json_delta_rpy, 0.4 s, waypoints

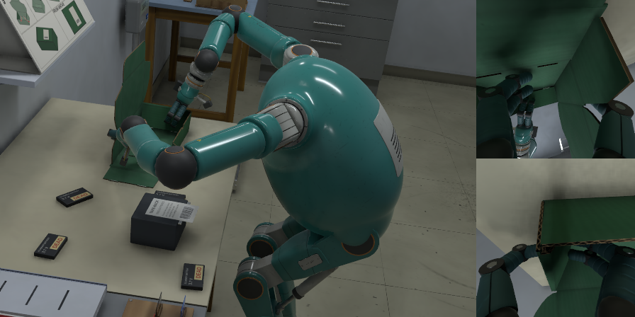R 465 -105 29, 39 7 -92, -8 100 4, 36, tips 0 -26 130, 12 29 132, -12 25 131. L 518 111 38, 31 -74 -60, 94 16 29, 71, tips 0 44 145, 12 -44 147, -12 -44 147. Base. Camera -104 1819 972, 15 -87 -46, -97 -23 11

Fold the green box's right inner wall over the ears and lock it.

{"right": {"position": {"x": 2.1, "y": -5.7, "z": 1.2}, "rotation": {"roll": -1.7, "pitch": -7.5, "yaw": -0.7}, "grip": 0.22, "thumb": {"thumb_x": 0.0, "thumb_y": 4.7, "thumb_z": 0.1}, "index": {"index_x": 0.0, "index_y": -1.5, "index_z": -0.8}, "middle": {"middle_x": 0.0, "middle_y": -3.4, "middle_z": -0.4}}, "left": {"position": {"x": 1.7, "y": 1.1, "z": -13.9}, "rotation": {"roll": 0.7, "pitch": -0.9, "yaw": 0.3}, "grip": 0.60, "thumb": {"thumb_x": 0.0, "thumb_y": -0.4, "thumb_z": 0.8}, "index": {"index_x": 0.0, "index_y": -9.6, "index_z": 1.1}, "middle": {"middle_x": 0.0, "middle_y": 0.1, "middle_z": 0.3}}, "base": {"forward": 0.2, "left": -0.3, "turn_left": 0.0}}
